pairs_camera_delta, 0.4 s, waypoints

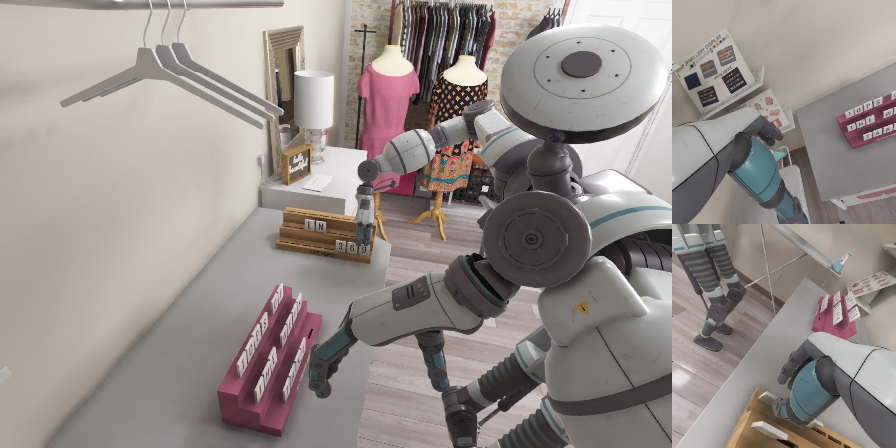R 111 54 1480, -2 80 60, -22 59 -78, 24, tips 21 35 153, 30 80 155, 6 80 154. L 57 188 476, -4 86 51, 100 5 0, 119, tips 21 14 152, 30 -130 154, 6 -130 154. Base. Camera 894, 5 -86 -50

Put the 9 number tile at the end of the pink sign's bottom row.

R: position x=+0 y=+3 z=+3 rotation rx=+0.2 ry=-0.1 rz=+0.0 grip=-1 thumb thumb_x=+0 thumb_y=+1 thumb_z=+0 index index_x=+0 index_y=-1 index_z=+0 middle middle_x=+0 middle_y=+0 middle_z=+0 | L: position x=+0 y=+0 z=+0 thumb thumb_x=+0 thumb_y=+0 thumb_z=+0 | base forward=+0 left=+0 turn_left=+0.0
